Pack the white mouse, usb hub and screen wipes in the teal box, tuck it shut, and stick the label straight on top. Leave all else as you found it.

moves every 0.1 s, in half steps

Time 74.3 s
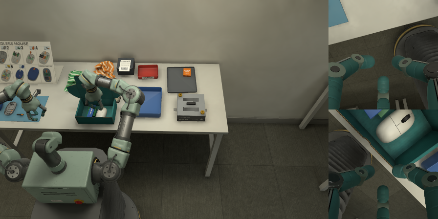C553 R396806491500600500596500529030t500477647i520512647m480511647e459746457 L310809477500600500597500524030t500523646i520489647m480489647e258754431

hold
hold
hold
hold
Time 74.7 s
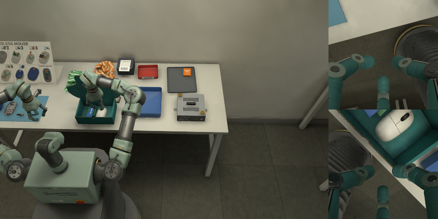C553 R397806490500600500596500529030t500477647i520512647m480511647e459746457 L311809476500600500597500524030t500523646i520489647m480489647e258754430

hold
hold
hold
R522494506499508505500 L514490515500498496500
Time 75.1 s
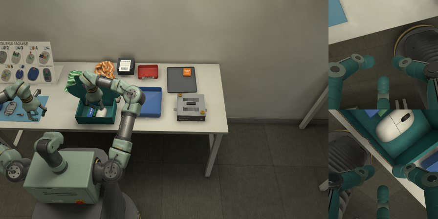C553 R397806490500600500596500529030t500477647i520512647m480511647e459746457 L311809476500600500597500524030t500523646i520489647m480489647e258754430

R544488516499518510500 L525482538501494490500
R578482530497534518500 L543470572500490481500
R612476543494546525500 L560460601499486475500
R635470554492556530500 L574452624500482469500
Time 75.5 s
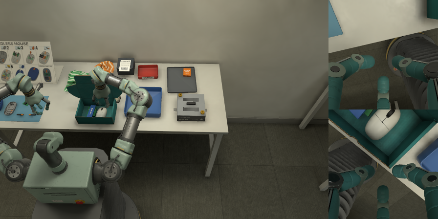C553 R407804495491600499599510512030t500477647i520512647m480511647e468748455 L317805488510600499595491529030t500523646i520489647m480489647e262753435

R644466561490562534500 L580448634500480465500
R633460574491566536500 L582446637500480465500
R614454586492568537500 L582446637502480464500
R581448601492570537500 L582448637502480464500
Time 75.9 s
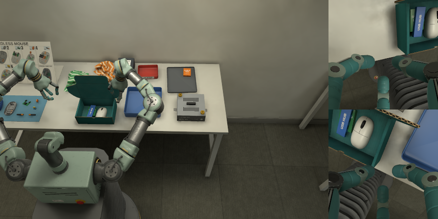C553 R426798507471596500593528477030t500477647i520512647m480511647e482752450 L330797509528596501589474539030t500523646i520489647m480489647e275753447

R551448609491566536500 L576450632500480465500
R523454601492556530500 L567458612500482469500
R504460581494542522500 L551466586500486477500
R497474553498526513500 L532478553
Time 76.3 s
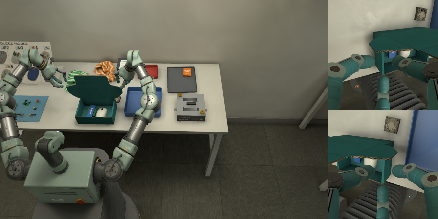C553 R430791523458590506577540451030t500477647i520512647m480511647e478754453 L340791526542591503580462546030t500523646i520489647m480489647e292754458

R497484525500514507500 L514486524502496492500
R497492507 L506492506502498496500
hold
hold
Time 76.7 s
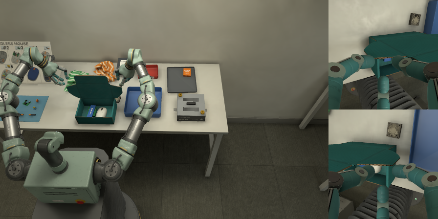C553 R430790525456589508574541447030t500477647i520512647m480511647e475754454 L342790529544590504578459547030t500523646i520489647m480489647e296754460

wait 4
R497498495
hold
hold
hold
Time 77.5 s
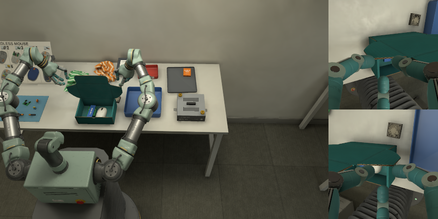C553 R430790525456589508574541448030t500477647i520512647m480511647e475754454 L342790529544590504578459547030t500523646i520489647m480489647e296754460

hold
R488516500t500501500i499499500m501500500 L509516495t500499500i499500500m501500500
R479534501t500504500i496498500m504498500 L516536495500498500500t500496500i496502500m504502500
R472550503500498500500t500505500i496497500m505498500 L523552496t500495500i495503500m505503500
R469556502t500505500i495497500m505497500 L526558496t500495500i495503500m505503500
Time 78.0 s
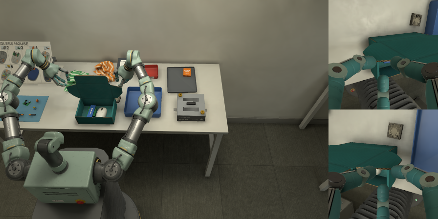C553 R427794526456589508575541448023t500481647i517510647m483510647e475757455 L344794529544590505578459548023t500519646i517490647m483490647e295756460

R470554501t500505500i495497500m505497500 L526554496t500495500i495503500m505503500
R474548499t500505500i495498500m505497500 L525546495t500495500i495503500m505503500
R482532497t500505500i495497500m505497500 L518532494t500495500i495503500m505503500
R491518496t500505500i495497500m505497500 Lt500495500i495503499m505503499
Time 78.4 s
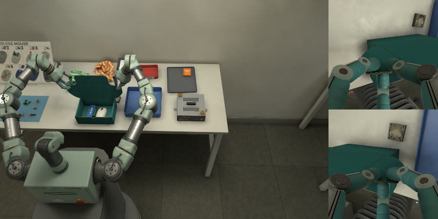C553 R423802526456589507575541448011t500487647i512507647m489506647e475761457 L347802528544590505578459548010t500513647i511494647m488493647e294761461

Rt500505500i495497500m505497500 L503506493t500495500i495503499m506503499
R499500494t500501500i495497499m501499499 Lt500495500i495503500m501501500
Rt500499500i494497500 Lt500495500i495502500
Rt500504498i495498497m507496496 Li498500499m502501499
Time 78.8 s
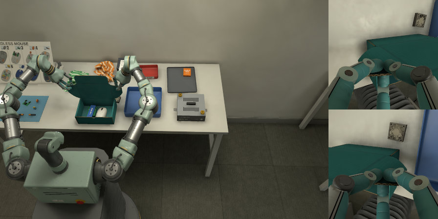C553 R423803526456589508575541448005t500489647i508504647m490506647e475762457 L348803528544590505578459548003t500509647i508496648m490494648e293761461

Rt500509496i490495493m513493493 Lt500495496i493503495m509505495
Rt500513493i485492489m519490489 L500500496500498500500t500491494i487507491m516509491
R499498494497508499500t500513493i484492489m519489488 L500498493497492499500t500488492i483509489m519511488
R500498488493516500500 L500498488493484500500
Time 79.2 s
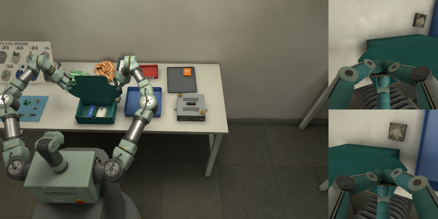C553 R423803526456589507575541448000t500492646i506502646m492505647e475762457 L348803528544590505577460549000t500507646i506497646m491495647e293762461

R500498484489524502500i485493490 L501496486490476499500i485508490
R499498482485528502500 L501496483487470498500
R498498480483534503500 L502498480485464498500
R497498479481540504500 L503498477480460498500i484507490
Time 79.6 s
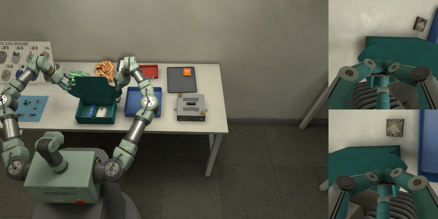C553 R423803524456590507566538435000t500492646i507502646m492505646e477762456 L348803526544590505569462561000t500507646i506498646m492495647e291762460

R492498475477548504500i485495491m517489489 L505498474477452497500
R490498471473556505500 L509498472473446498500m516511489
R483498468469564507500 L514498466469436495500
R479500466467572508500m516487489 L521500464466428494500m515512489
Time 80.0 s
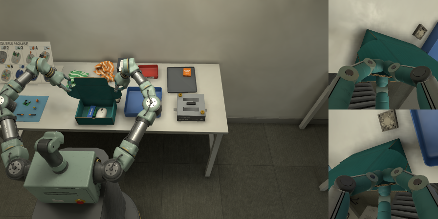C553 R422803521457590508545529416000t500493645i508502646m494507646e480762454 L348803523543590505549471582000t500507646i507499646m493493647e288762458

R471500464464582510500i483496490m515486489 L526500461464418494500i483505489m514513489
R465502460462590511500m514485489 L534502459463410492500i483507490m513515490
R458506460462598514500i483494489m515485488 L539506456463402489500
R456510457464602514500 L542510454464396487500i483506490m514514489
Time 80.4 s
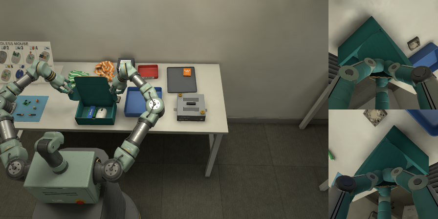C553 R418803516456589511501513401000t500493645i507501646m493507647e484762452 L352803517543590509507487599000t500507646i507499646m493493647e284762457

R456518454474602518500i484494490 L544518448473398481500
R456526449486596520500 L542528445485404479500m516514488
R462540441506578522500 L535540437506424478500m518512488
R471552436524556521500 L527552432523446479500
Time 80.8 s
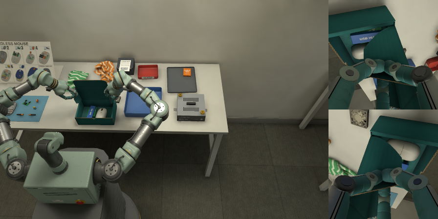C553 R413806509458587526451502413001t500492646i507501645m491507648e490765448 L357806510543587523456498590001t500508646i506499646m490494648e277766453

R480560435536530513500m519487488 L518560433535470484500e439544464
R486562438542510508500 L511564437540490490500
R492562447540496501500m519488487 L505564446539504495500
R495560456537490496500 L500562453538512501500
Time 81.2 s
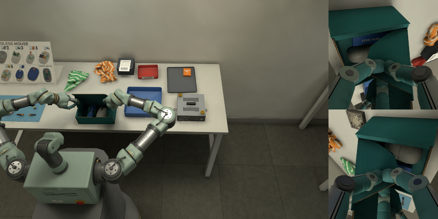C553 R411815501459578548440516422001t500493646i507501645m491507648e499772443 L358814502543578545444484581001t500508646i506499646m490493648e268772448

R497556464535488493500 L499558463534514503500
R499550470533486492500 L499552470533514504500
R500544477530486491500e518536487 L500544477531514505500
R500536481530486491500e510532489 L499538482530514508500
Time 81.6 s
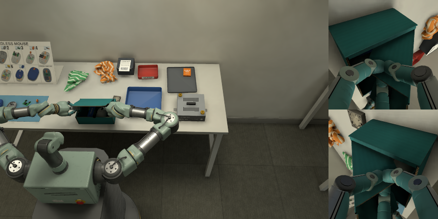C553 R411823497459570558445532423001t500493645i506501645m491507648e502779440 L358822498545570556449468580001t500508646i506499646m490493648e264779445

R501528486529484490500 L498530485529514510500
R503526489528484488500 L496528486528516511500
R502514492520486490500 L497516490520512509500
R500508496512490493500 L499510494513510506500
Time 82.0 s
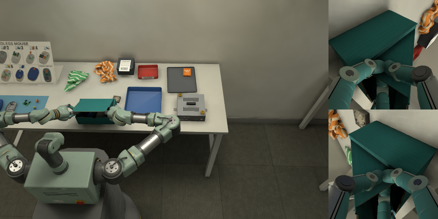C553 R412827495458563565452546425001t500493645i506502645m491507648e504783438 L357826497545563563456454577001t500508646i506499646m490493648e262783443

Le500500500
hold
hold
hold
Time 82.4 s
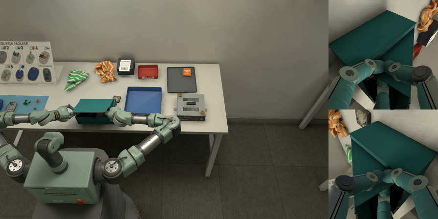C553 R412827495458562566454548425001t500493645i506502645m491507648e504783438 L357827497545562564458451577001t500508646i506499645m490493648e262783443

hold
Rt500511494
Rt500507496i490496494m514490490
Rt500499499i499501499m505496495
Rt500494501i506505501m498499498
Rt500493501m497500498
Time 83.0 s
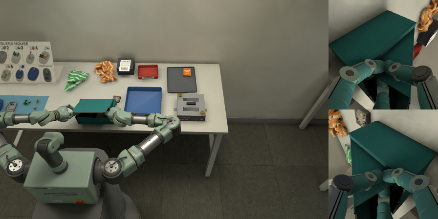C553 R412827495458562566454548425005t500491645i508503645m489507647e504783438 L357827497545562564458451577001t500508646i506499645m490493648e262783443

Rt500493502i505504502
Rt500493501i507506502m496502499
Rt500494501i507507502m497502500
Rt500498500i508507502
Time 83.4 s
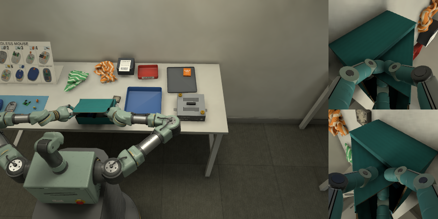C553 R412827495457562566455548425015t500482647i511505645m486508646e504783438 L357827497545562564458451577001t500508646i506499645m490493648e262783443

Rt500501500i508508503
R501500495t500499499i510510503m498501500
R503492477t500499500i511510504
R509482460t500496500i513512504m496502501
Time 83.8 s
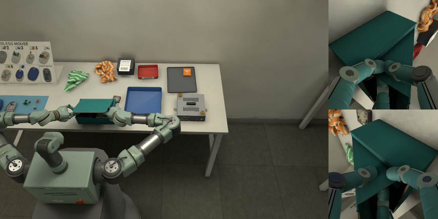C553 R412826495457562566455548425020t500481646i515507645m484509646e504782438 L357827497545562564458451577001t500508646i506499645m490493648e262783443

R518474445500498500500i513512503
R533468438499492498500t500496500i513511503m496502500 Lm519512487
R556464446497480499500t500497500i512509502m497502500
R574456456496468500500i501499500
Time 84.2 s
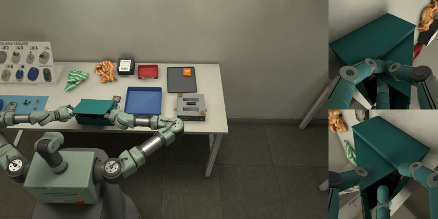C553 R416822487456563564458548423038t500476647i528519648m480511647e510780431 L357827497545562564459451577001t500508646i506499645m490493648e262783443

R570444472494458501500t500496500i497496499m496502500
R523412496495452503500i495495499m497502500e529448443
R468384517494448506500t500495500i499498499m495503500
R428372531494446506500
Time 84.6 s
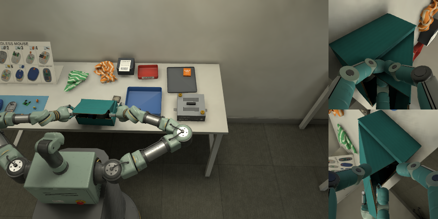C553 R422812484442564550476545414041t500472647i525515647m476514647e516774419 L357827497545562564459451577001t500508646i506499645m490494648e262783443

R408374534493446504500t500495500i503501499m496503500 Li485506491m518511488
R403382532493444504500m497502500 Lt500494497i491502495m512508492
R393396524493444504500t500495500i504502500m496502500 Lt500502499i501497499m502503496
R376428507493442504500 Lt500509501i508492501m495498498
